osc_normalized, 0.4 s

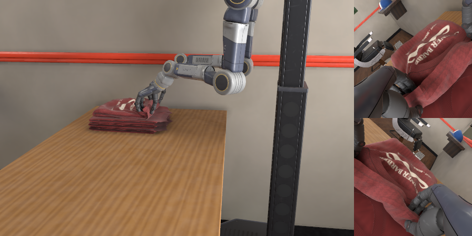R 518 -169 895, 6 6 -100, 96 27 8, 16, tips 15 34 124, 21 65 126, 4 65 125, -13 61 121, -27 63 109. L 497 27 895, 9 -5 -99, -99 5 -9, 23, tips 15 -28 125, 21 -66 125, 4 -66 125, -12 -66 122, -27 -68 110. Base. Camera -41 1492 1309, 25 -93 -28, -97 -26 0

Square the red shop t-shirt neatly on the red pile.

[-0.002, 0.003, 0.012, 0.000, 0.000, 0.000, 0.30, -0.001, -0.097, 0.010, 0.000, 0.081, 0.004, 0.000, 0.079, 0.006, 0.000, 0.081, 0.013, -0.011, 0.079, 0.012, 0.000, -0.004, 0.013, -0.002, 0.007, 0.000, -0.02, -0.002, 0.098, -0.002, 0.000, -0.099, 0.000, 0.001, -0.096, 0.000, 0.000, -0.080, 0.000, 0.000, -0.098, 0.000, 0.000, 0.000, 0.000]
